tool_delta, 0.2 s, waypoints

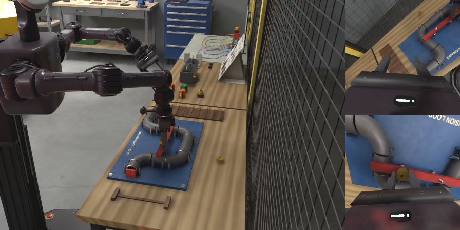R -20 741 1214, 1 100 0, -10 0 99, 33. L -53 580 1593, 68 64 -35, -70 42 -58, 67. Base. Camera 818, 1 45 89, 100 -2 0

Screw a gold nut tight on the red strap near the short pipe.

R502498500500500543512 L500500499500500500500 B500500500
